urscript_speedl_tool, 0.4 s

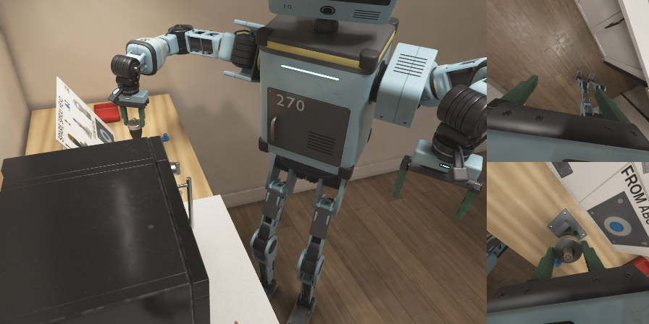R -362 713 1171, 0 100 0, -99 0 15, 49. L 390 511 568, 1 100 1, -87 0 49, 110. Base. Camera 1710, 2 60 80, 100 -4 0

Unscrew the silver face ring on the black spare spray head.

speedl(in_tool([0.000, 0.000, 0.000, 0.00, 0.00, -1.25]), a=5) # right
rq_move(172) # right
speedl(in_tool([0.000, 0.000, 0.000, 0.00, 0.00, 0.00]), a=5) # left
rq_move(0) # left
set_base([0.000, 0.000, 0.000])
